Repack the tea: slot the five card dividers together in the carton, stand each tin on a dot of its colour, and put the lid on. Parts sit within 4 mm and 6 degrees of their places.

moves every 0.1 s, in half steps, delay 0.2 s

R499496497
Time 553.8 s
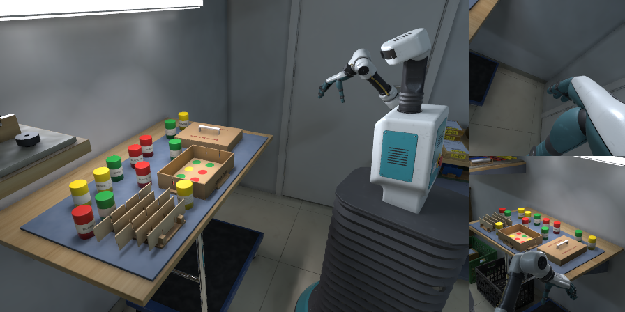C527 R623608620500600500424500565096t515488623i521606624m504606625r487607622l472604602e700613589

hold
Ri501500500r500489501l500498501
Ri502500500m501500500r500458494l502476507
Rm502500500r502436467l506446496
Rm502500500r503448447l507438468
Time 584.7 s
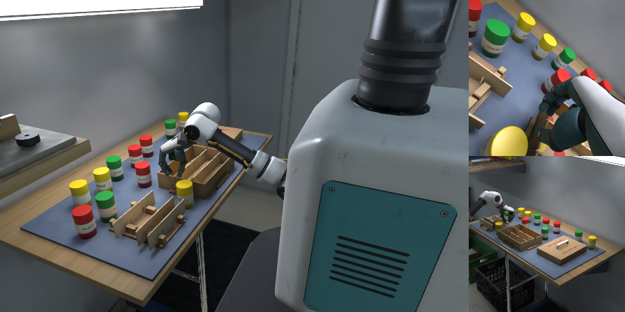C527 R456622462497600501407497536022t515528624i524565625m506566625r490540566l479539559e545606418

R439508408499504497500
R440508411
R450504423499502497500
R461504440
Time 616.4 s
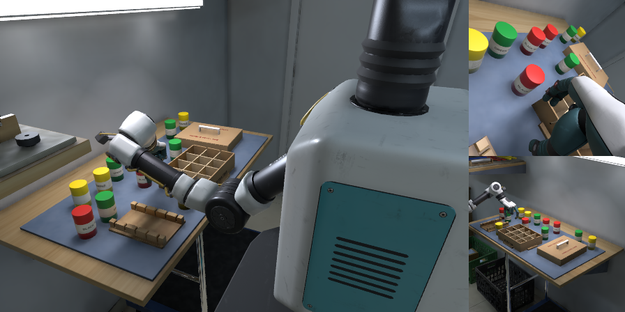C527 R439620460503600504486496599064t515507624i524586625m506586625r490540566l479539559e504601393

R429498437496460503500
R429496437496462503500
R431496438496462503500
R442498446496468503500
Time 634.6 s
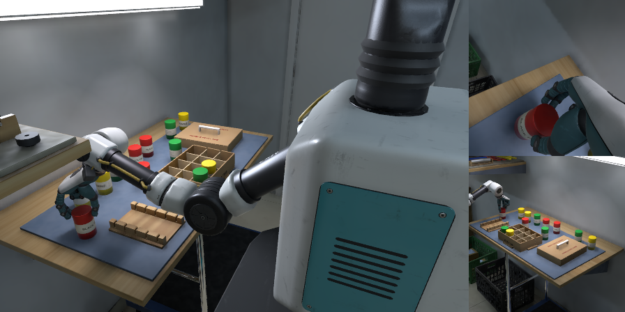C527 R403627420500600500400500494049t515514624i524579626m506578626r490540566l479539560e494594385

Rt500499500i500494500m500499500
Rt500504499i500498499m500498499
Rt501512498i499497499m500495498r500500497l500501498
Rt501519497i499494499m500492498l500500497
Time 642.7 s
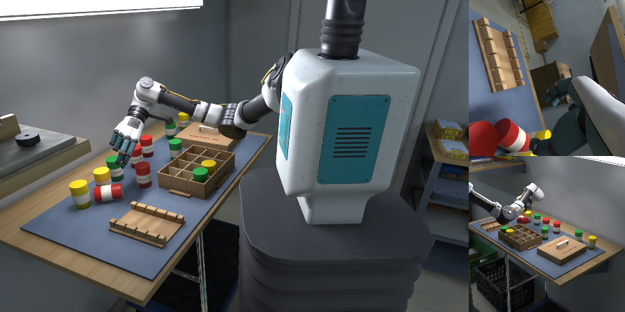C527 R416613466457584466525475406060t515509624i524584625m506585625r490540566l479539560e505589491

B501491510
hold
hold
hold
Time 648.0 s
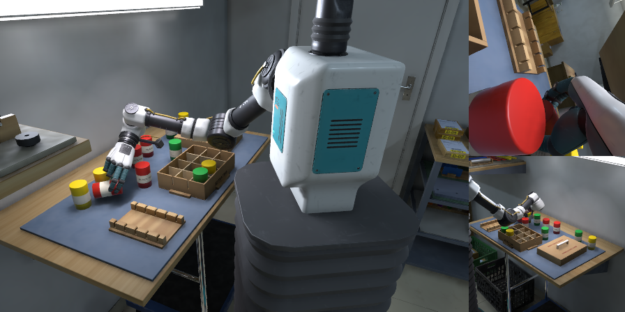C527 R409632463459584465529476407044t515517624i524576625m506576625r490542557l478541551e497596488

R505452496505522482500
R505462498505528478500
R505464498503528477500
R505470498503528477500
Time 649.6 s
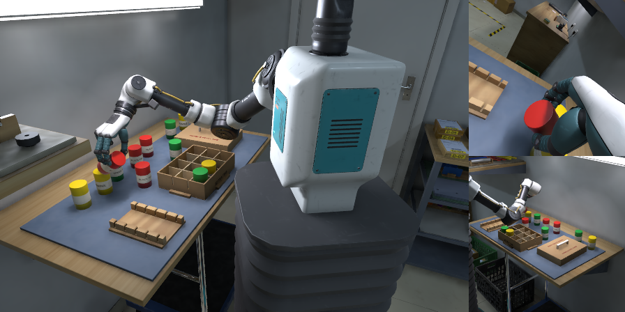C527 R413610464497598478452480415044t515517624i524576625m506576625r490543556l478542551e500591495

R505496503488528480500
R504488505488528480500
R507492504486528479500
R507494504485528481500
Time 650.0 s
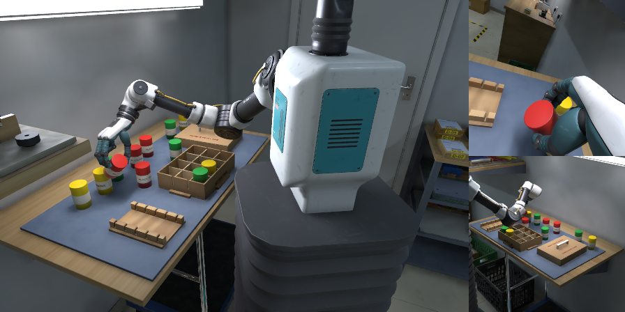C527 R414613465507595470433482428044t515517624i524576625m506576625r490543556l478542551e502591496

R507498504484526483500
R505522503487522486500
R506550501489518490500
R506568501491516491500
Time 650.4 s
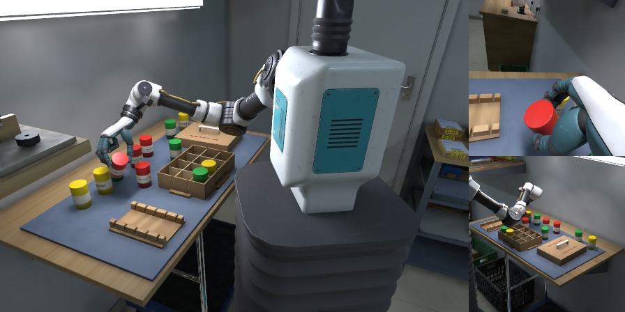C527 R415612465513590458418486444044t515517624i524576625m506576625r490543556l478542551e506590500

R506564501491516491500
R505540503488520489500
R507516504481524488500
R508500506480526487500
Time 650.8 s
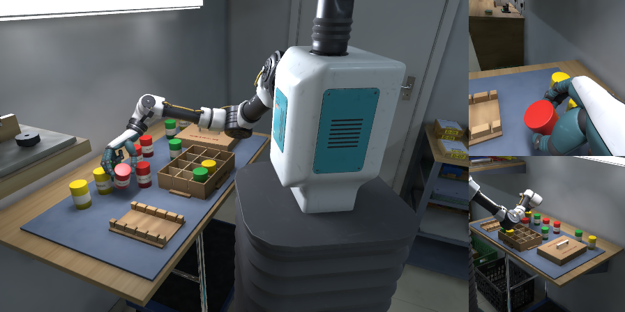C527 R416624466514585450411488455044t514517624i524576625m506576625r490543556l478542551e510593499

R509498505480528487500t502518497i498491499m500492498
R510498503479528489500
R510500503480526490500
R506504501488518494500
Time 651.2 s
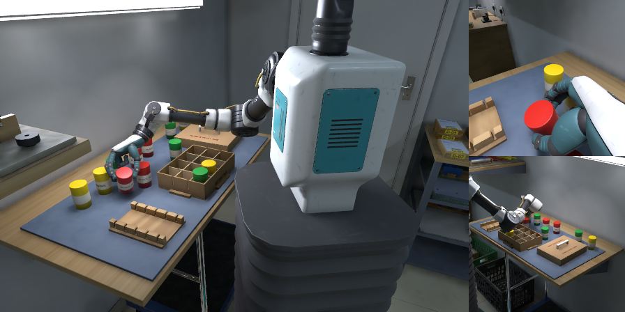C527 R417626466511576436404492474044t514517624i524576625m506576625r490543556l478542551e516592502

R503506499
R502508496
R501506498
hold
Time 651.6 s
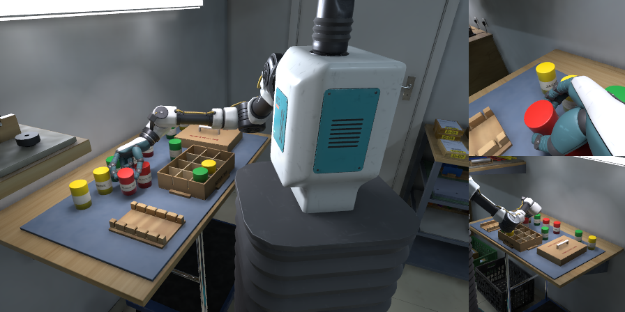C527 R419627467505569428401494487044t515517624i523576625m506576625r490543556l478542551e520591505

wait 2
R501498498t501509499i500495499m500496499
Rt501500500i500499500m500499500
Rt500498500i500502500m500502500
Rt500496500i500504500m500504500
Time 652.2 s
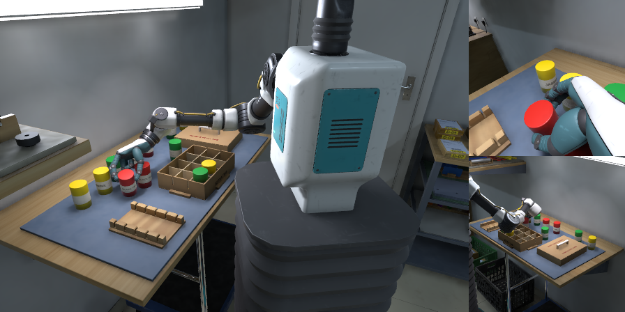C527 R419629467505570428401494487044t515517624i523576625m506576625r490543556l478542551e520591504

Rt500491500i500511500m500511500r500499502l500499501
R500496496t500489500i500511500m500511500r500498506l501498505
Rt500493500i500507500m500508500l500499504
R501490498l501498504
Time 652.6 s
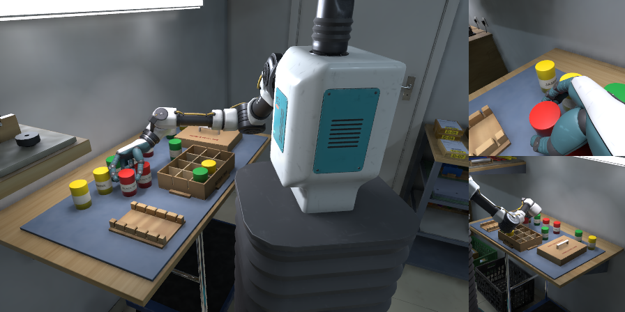C527 R418629467505570428401494487054t515512624i523581625m506581625r490542556l478541551e520591504

R501470498r500500502l500499504
R501450498r500500502l501499504
R502444496r500500502l500501503
R502452496r500500502l500500502
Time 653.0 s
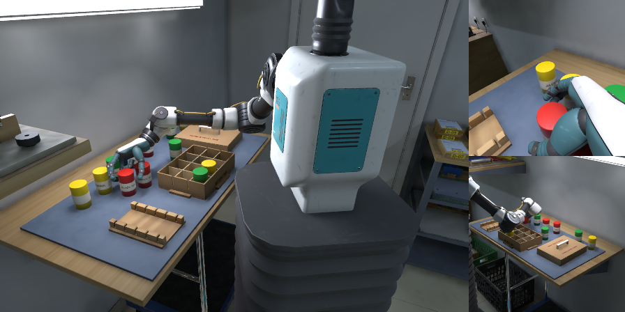C527 R418627467505570428401494487069t515505624i523588625m506589625r490541562l479539556e520590505

R501468498r500500502l500500501
Rr500500502
hold
hold
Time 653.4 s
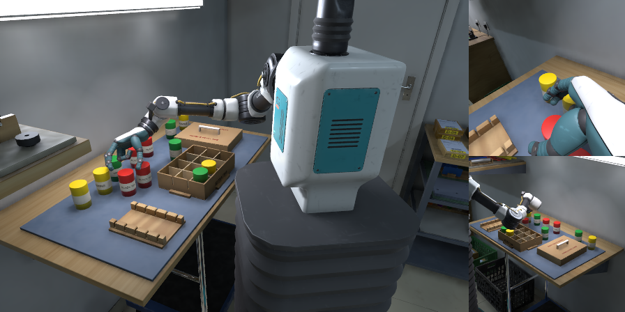C527 R419618467505570429401494487069t515505624i523588625m506589625r490541564l478539560e520584510

hold
hold
R499496497508500502500t500504500i500499500m500498500
R499498497517498502500t500509500i500496500m500496500r500500499l501501498
R500498496526498502500t500504500i500498500m500498500r500500501l501500500
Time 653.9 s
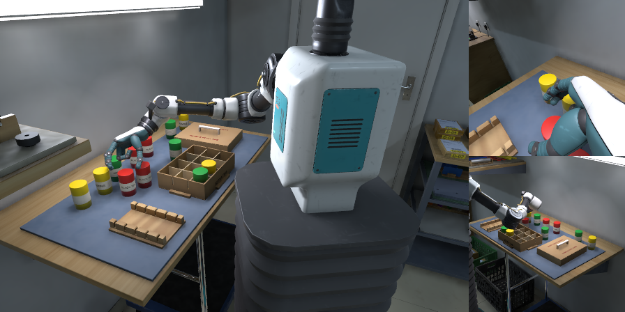C527 R418617467505570429401494487069t515505624i523588625m506589625r490541566l478539560e520584510

R499498497532498503500t500499500
R499496497536498505500l500500501
R497498496538496504500
R497498496538496504500
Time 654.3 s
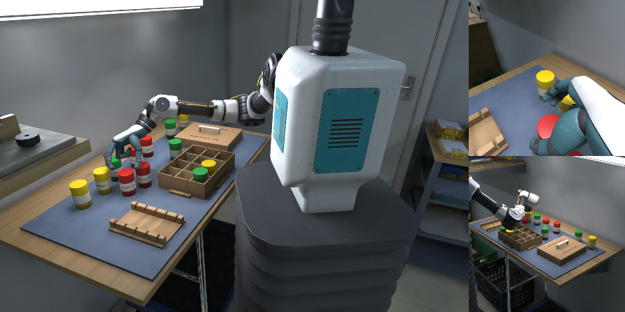C527 R418618467505582443401495484062t515509624i523586625m506586625r490540566l479539559e520586508

R497500496537498503500
R497500496536498505500
R499500497538498506500
R499500497538496504500
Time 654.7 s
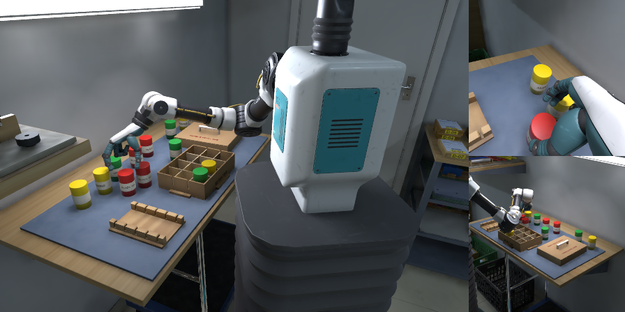C527 R417619468503594466402497482063t515508624i523586625m506586625r490541566l479539560e517593502

R497500496537498503500
R497500496530498502500
R499500497524498501500
R501498498515498501500
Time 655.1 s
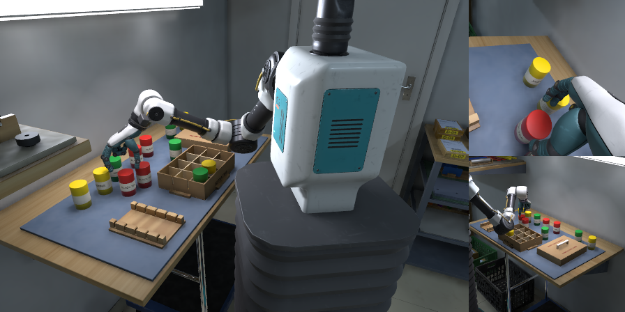C527 R417619469501600491402499480064t515508624i523586625m506586625r490541566l479539560e513602491

hold
hold
hold
hold
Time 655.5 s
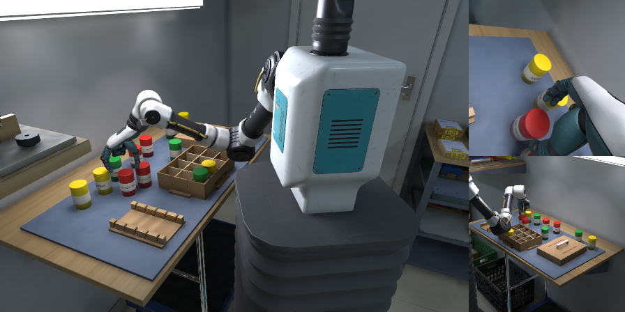C527 R417620469501600500402501479064t515508624i523586625m506586625r490541566l479539560e511606484

R499498497
hold
hold
hold
R501512498t500505500i500495500m500495500
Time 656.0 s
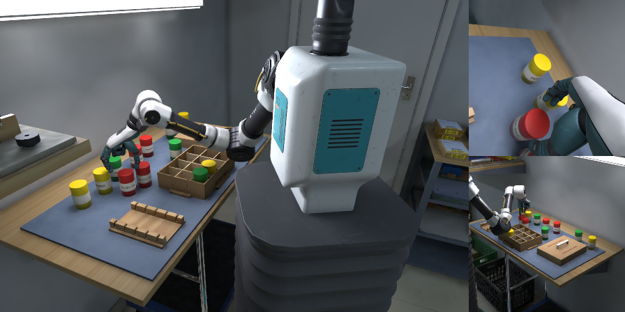C527 R416620469501600500402501479064t515508624i523586625m506586625r490541566l479539560e511606484

R501526498
R501532498502500501500t500505500m500495500
R502528496t500504500i500495500m500495500
R502516496t500504500i500495500m500495500
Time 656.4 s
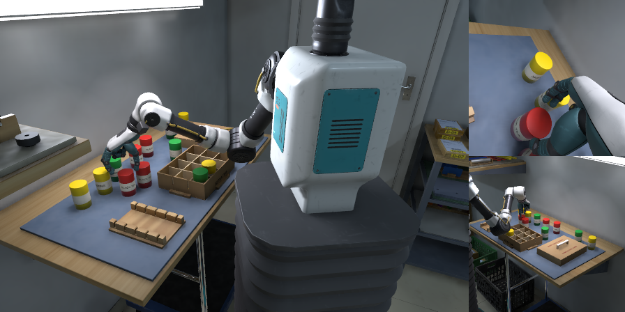C527 R416623470501600500402500479057t515511624i523582625m506583625r490541566l479539560e512607483

Rt500504500i500495500m500495500
R501498498t500504500i500495500m500495500
Rt500499500i500498500m500495500
Rt500502500m500499500
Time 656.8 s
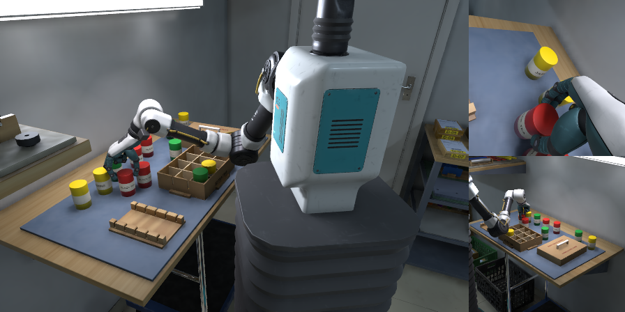C527 R416627469500600501402500479047t515515624i523577625m506577625r490541566l479539560e513608481

Rt500510499i500497499m500497499r500500498l500500498
Rt501518497i500494499m500495498r500500497
Rt501519497i500492499m500493498l501500497
Rt501518497i499490499m500491498r500500497
R503486495499502502500r500500497l501501497
R505464491499506502500
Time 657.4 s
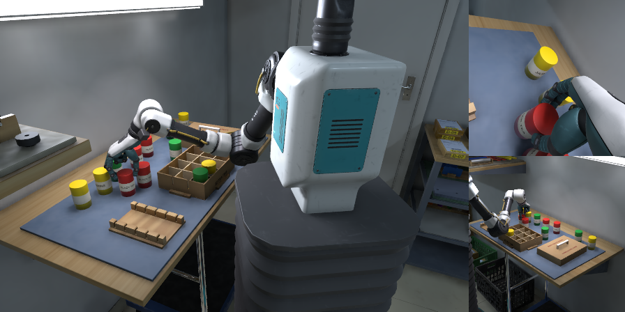C527 R416627470500600501402500479044t515517624i524576625m506575625r490540564l479539558e513608481

R512448481500514500500r500500497l500500498
R522440466501524498500t501518497l500500498
R529442452500532500500r499500497l500500498
R532442447500536500500
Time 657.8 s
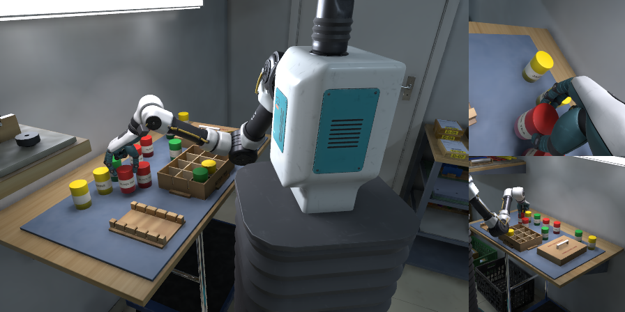C527 R417621468500600500401500483043t515517624i524575626m506575625r491540561l479540555e512608481

R532442447500536500500r500501498l500501498
R531442448501536498500
R528448454501534498500
R524456461501528498500r499501499l500501499
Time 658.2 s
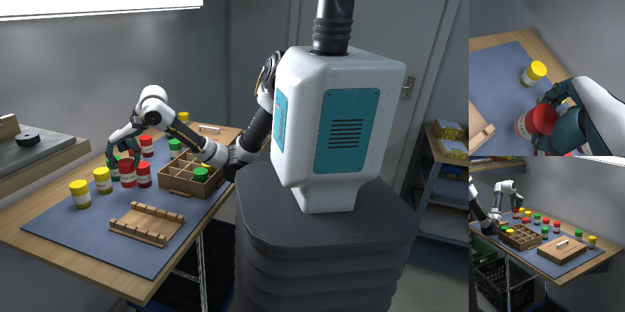C527 R423610459499600500400499507043t515517624i524575626m506575625r490540558l479540552e507615461

R518470473501518498500
hold
Rr500501499
hold
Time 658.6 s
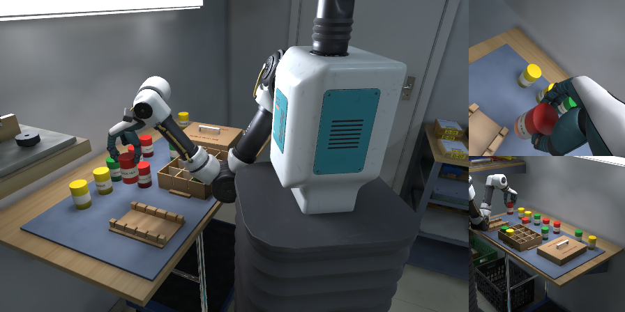C527 R428602451500600500404500526043t515517624i524575626m506575625r490542557l478542551e501614438

hold
hold
R503496495 B498499501
B495496504
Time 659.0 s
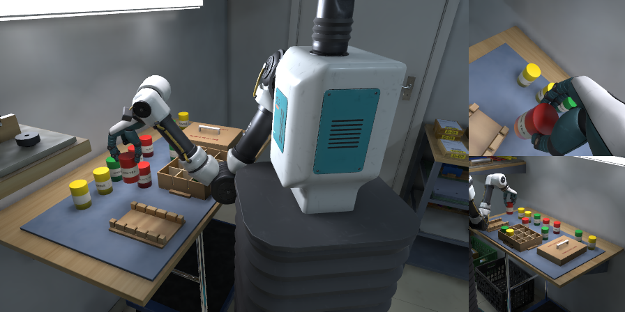C527 R428602451500600500404500527043t515517624i524575626m506575625r490542556l478542551e500614437

B491493506
B487491509
B483488511
B480485514
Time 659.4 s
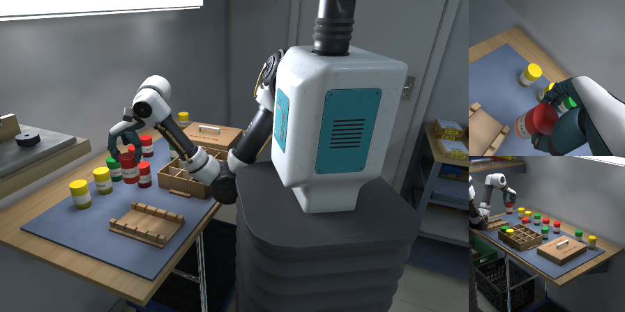C527 R429602451500600500403500526043t515517624i524575626m506575625r490542556l478542551e502614438

B477483516
R501496498 B474481518
B471479520
B468477522
